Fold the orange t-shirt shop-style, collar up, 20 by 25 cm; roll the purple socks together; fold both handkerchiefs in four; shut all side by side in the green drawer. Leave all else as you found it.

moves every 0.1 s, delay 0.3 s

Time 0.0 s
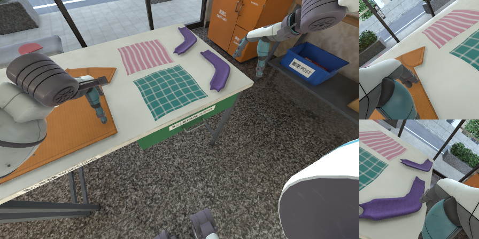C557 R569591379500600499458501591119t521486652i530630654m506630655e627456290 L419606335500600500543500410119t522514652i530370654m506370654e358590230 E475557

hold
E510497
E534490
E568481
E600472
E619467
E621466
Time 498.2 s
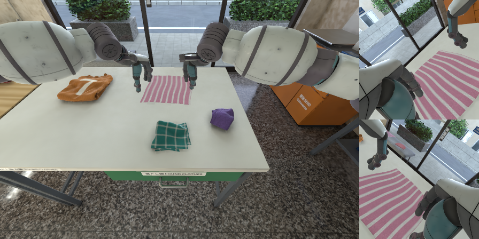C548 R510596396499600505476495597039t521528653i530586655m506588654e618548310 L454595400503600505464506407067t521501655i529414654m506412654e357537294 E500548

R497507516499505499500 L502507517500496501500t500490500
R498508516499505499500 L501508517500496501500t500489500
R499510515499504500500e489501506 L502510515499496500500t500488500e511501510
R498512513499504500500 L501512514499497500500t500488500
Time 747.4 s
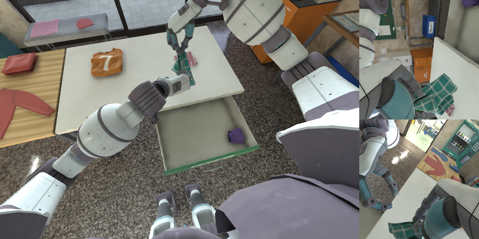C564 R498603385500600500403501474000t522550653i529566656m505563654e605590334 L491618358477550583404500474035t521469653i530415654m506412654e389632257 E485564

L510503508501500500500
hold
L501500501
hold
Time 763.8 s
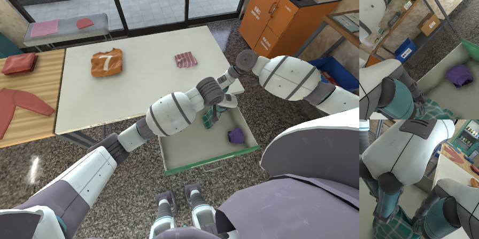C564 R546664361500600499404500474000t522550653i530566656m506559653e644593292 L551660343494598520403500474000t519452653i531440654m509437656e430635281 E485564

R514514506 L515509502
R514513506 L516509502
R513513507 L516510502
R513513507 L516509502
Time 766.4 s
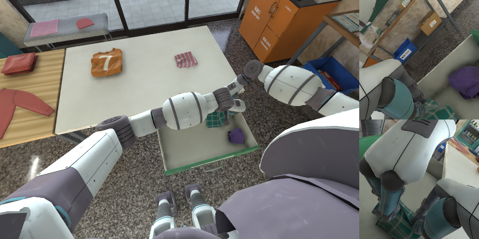C564 R564683366504600502404504473000t522550653i530566656m506559653e645594288 L569679348497597523403503475000t519452653i531440654m509437656e438624295 E485564

R491507501503500496500 L488505497503501497500
R491508500504500497500 L489505497503501496500
R492508501504500497500 L489506496502501496500
R492508501504500496500 L489507496502501496500
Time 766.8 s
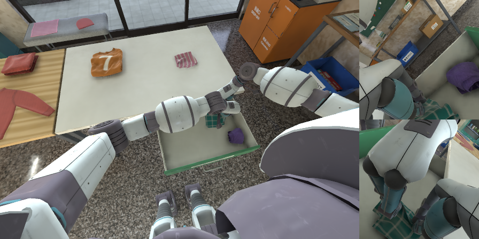C564 R561685366510599505404511474000t522551653i530566656m506559653e644595289 L563681348502597526403508476000t519452653i531440654m509437656e431626292 E485564

R492508501504500496500 L489507497503501496500
R492508501503500496500 L490507497503501496500
R493508501503500497500 L489508497503501497500
R493508501504500497500 L489508497503501496500
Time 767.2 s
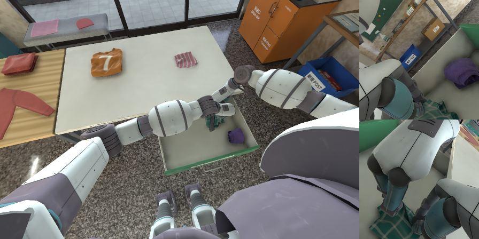C564 R557688365515598509405517475000t522551653i530566656m506559653e642597290 L559684347508596528404514478000t519452653i531440654m509437656e425628288 E485564

R494509501504500496500 L490508497503501496500
R494509501503501496500 L490509497503501496500
R494509501503501497500 L490509498504502497500
R495510501504500497500 L490510498503502497500
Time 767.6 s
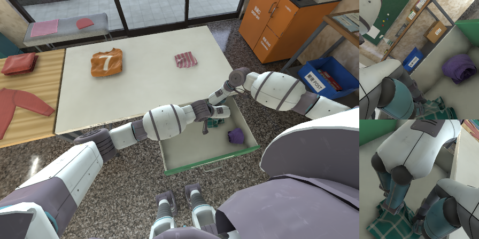C564 R554691365520597513406522476000t522551653i530566656m506559653e640599290 L555688347513594532404520480000t519452653i530440654m509437656e419629284 E485564

R496510501504500497500 L492510498503501497500
R496510501503500497500 L492511497503501496500
R495510501503500497500 L492512497503501496500
R495510502503500497500 L491511498503501497500
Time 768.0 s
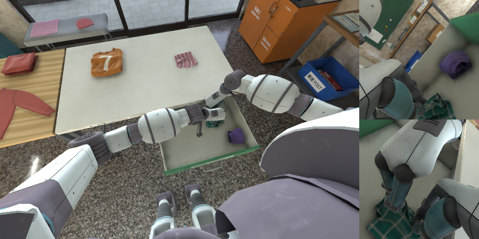C564 R552694365524596516406528478000t522551653i530566656m506559653e638602291 L551692347518592535405525483000t519452653i530440654m509437656e414630281 E485564

R496509502503500497500 L492510498503501497500
R497508502503500497500 L493509498503501497500
R498507501 L494508498
R499505501502500498500 L495506499502501499500
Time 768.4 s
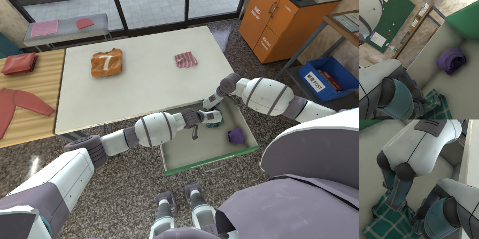C564 R550698365528594519408532479000t522551653i530566656m506560653e636605291 L548696346523589538406531486000t519452653i530440654m509437656e411631278 E485564

R500503502 L497503499
hold
hold
R502501502
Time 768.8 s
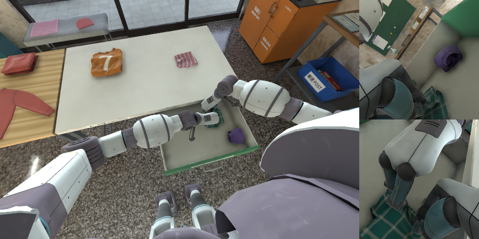C564 R549700364531593521408535480000t522551653i530566656m506560653e634607291 L547699346526588540407533488000t519452653i530440654m509437656e409631277 E485564

hold
R501503502 L499501499
R500504502501500499500 L498503498500500499500
R499506502 L497505498
R498506502501500499500 L496506499501500499500
R498507502501500499500 L496507498
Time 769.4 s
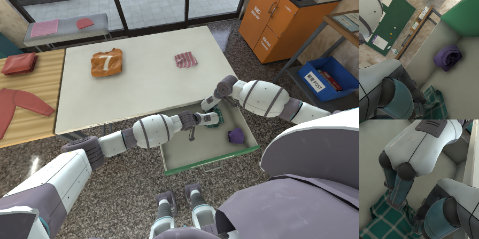C564 R549701364531593521409535480000t522551653i530566656m506560653e634607291 L547700346526588540407534488000t519452653i530440654m509437656e409631277 E485564

R498507501501500498500 L496508498501500499500
R497507501 L496507498
R498506502 L496506499501500499500
R499505501501500499500 L496505499500501499500
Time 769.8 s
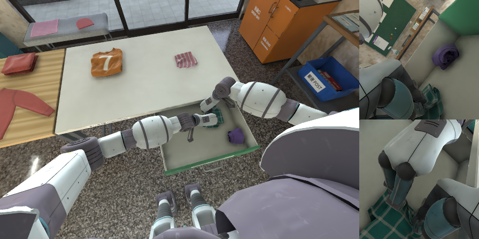C564 R548703364532592521409537481000t522551653i530566656m506560653e633609291 L545703346527587541407535488000t519452653i530440654m509437656e408631276 E485564

R499504501 L497504499500501499500
L498502499
hold
hold
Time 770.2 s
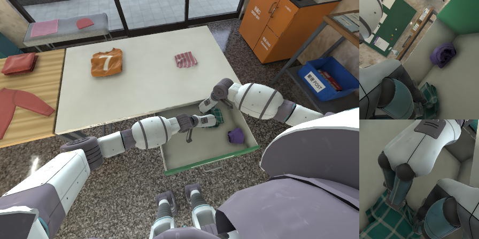C564 R547705364534592522409538481000t522551653i530566656m506560653e631610291 L544705346529587541407536489000t519452653i530440654m509437656e408631277 E485564

R501501502
R501502502t503529487i499475489m500494496 Lt506468487i498519491m498512493
Rt501514494i500490496m500503499 Lt504483493i499504498m498503496
Rt500494499i500506498m500514501 Lt503503499i499488500m498488499
Rt499483501i500514499m500520502 Lt503513500i500480500m498482499
Rt499480501i499515498m500518501 Lt504516501i500479500m499484499
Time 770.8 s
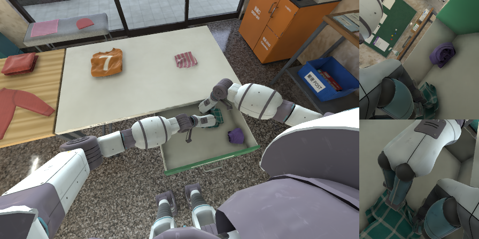C564 R546706364534592522409538481000t522551653i530566656m506560653e631611291 L544705346529587540408536489000t519452653i530440654m509437656e408630277 E485564

Ri500513500m500512501 Li500486500
Rt500495500i500504500m500504500 Lt500505500i500496500m500497500
Rt500500501
Rt500502500 Lt500499500
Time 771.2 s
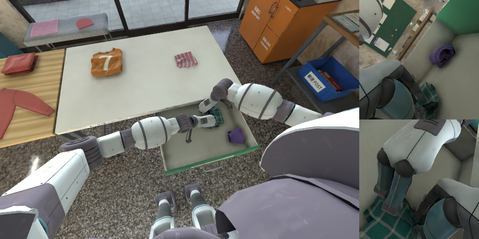C564 R547706365534591522410538481019t522538653i530578654m506578654e630611291 L544705346529587540408537489020t521462653i530422654m506421654e407630277 E485564

hold
Rt500501500
hold
hold
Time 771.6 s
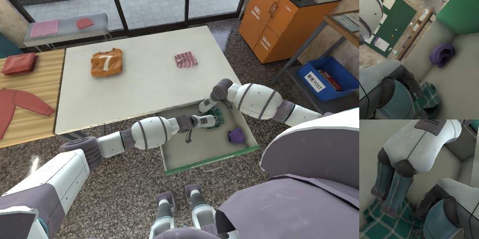C564 R547706365534591522410538481027t521534653i530582654m506582654e630611291 L544705346529586541408537489027t522466653i530418654m506418654e407631277 E485564

R497500499 L496500499
R493498498 L491499497
R488497497 L486497496
R486497496 L484496495
R485498495 L484497494
R485497495 L483497493
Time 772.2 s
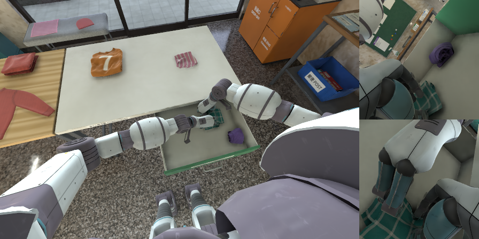C564 R545705364534591522410538481027t521534653i530582654m506582654e630611291 L541705345529586541407536489027t522466653i530418654m506418654e405630276 E485564

R486495495 L486492493499499501500
R487492495499500502500 L487488493498499503500
R490489496498499503500 L490486492498499504500
R493486496498499504500 L491485493498498504500
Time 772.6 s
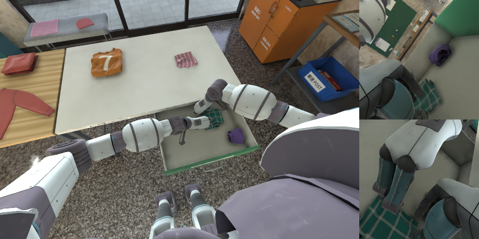C564 R538704362534591522410538481027t521534653i530582654m506582654e627614292 L534703342529587541407536489027t522466653i530418654m506418654e399629273 E485564

R495485496497499504500 L493485492497498504500
R495485496497500504500 L492484493497498504500
R496484497497500504500 L492484493497499504500
R497484497497500504500 L492484492497499504500
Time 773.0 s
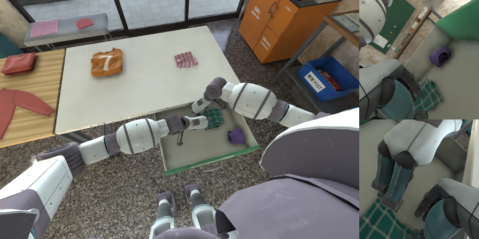C564 R534699360530593520408534479027t521534653i530582654m506582654e627613293 L530697339524589539406531486027t522466653i530418654m506418654e394628270 E485564

R498484498497499504500 L493484493497499504500
R499484498497499505500 L493485493497499504500
R500483498497500505500 L493484493497499504500
R500484498497500504500 L492484493497499503500
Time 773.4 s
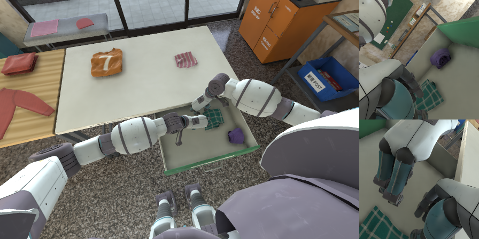C564 R532692358524596516406527478027t521534653i530582654m506582654e629611293 L526690335518592535405525483027t522466653i530418654m506418654e390626269 E485564

R500484498497500504500 L492484493497499503500
R500483498497500504500 L492484493496499504500
R501483498497500504500 L493484493496499504500
R501484499497500504500 L493484493497499503500
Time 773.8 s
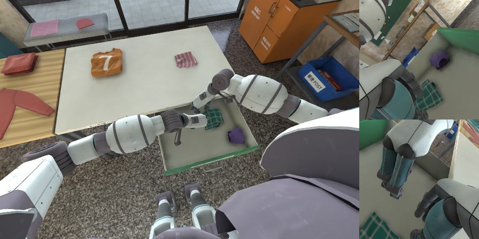C564 R532685357518598513405520476027t521534653i530582654m506582654e632608293 L523684332512594532404519480027t522466653i530418654m506418654e387624269 E485564

R501484499497500503500 L493485493497499503500
R501484498497499503500 L493484493497499504500
R501483498497499504500 L493484493496499504500e496489509
R501484499497500504500 L493484493496499504500
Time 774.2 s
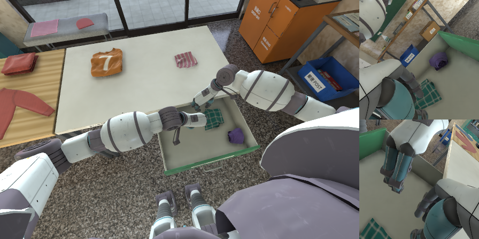C564 R532678356512599509404514475027t521534653i530582654m506582654e635605293 L519677329507596527403513478027t522466653i530418654m506418654e384621271 E485564

R501484499497500504500 L493484493497499504500
R500485498497500504500 L492485493497499503500
R500484499497500504500 L493485494497499503500
R500486499498500503500 L494487494497499503500
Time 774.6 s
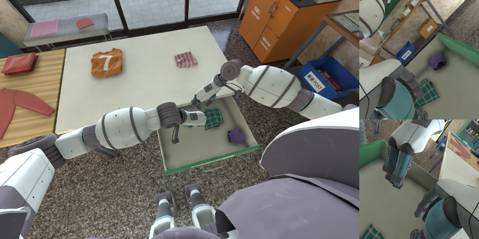C564 R532671356506600505404507474027t521534653i530582654m506582654e637602293 L516670326501597522403507476027t522466653i530418654m506418654e382617274 E485564

R501490499498500502500 L495490495497499503500
R501492499498500502500 L496492497
L498495499
hold
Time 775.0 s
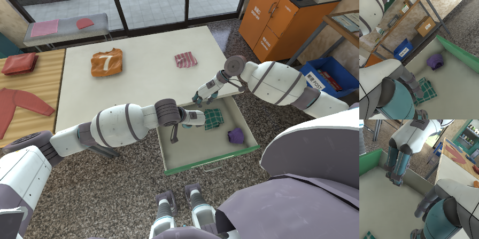C564 R532665355501600501403502474027t521534653i530582654m506582654e639600293 L513664323497598518403502474027t522466653i530418654m506418654e381615275 E485564

hold
R500500500
hold
hold
R498497509500502500500t500496500i500503500m500503500 L495498499500497499500t500504500i500496500m500496500
